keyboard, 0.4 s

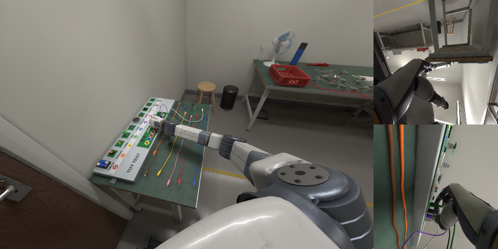R -201 576 631, -8 43 90, -100 -6 -5, 0, tips 14 36 105, 19 56 108, 7 45 63, -10 42 56, -22 42 51. L -262 700 -180, -17 -70 69, -62 -47 -63, 96, tips 15 12 123, 21 -106 124, 4 -106 125, -13 -107 122, -28 -104 102. Base. Head -30 44. Camera 1375, 0 70 72, 100 0 0

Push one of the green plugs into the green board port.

R> f3
